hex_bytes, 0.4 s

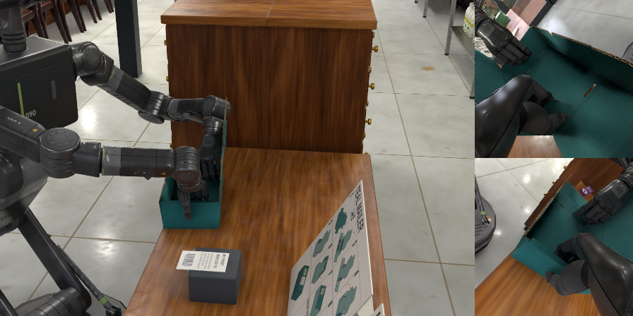R -137 884 1498, 5 100 -5, 0 5 100, 3, tips 16 39 122, 23 57 124, 4 58 122, -12 58 120, -28 58 109. L -99 894 1731, 7 100 -3, 28 1 96, 0, tips 20 -39 124, 25 -52 126, 4 -46 120, -12 -45 120, -27 -49 109. Base. Camera 929, 0 43 90, 100 0 0

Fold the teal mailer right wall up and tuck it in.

8058028448A5801818FFC8008008008008008008008008007FF7F38037FF8118008048017FE800800800FFF80C7F67F78047F48057FD7DF811800800800800800800800800800
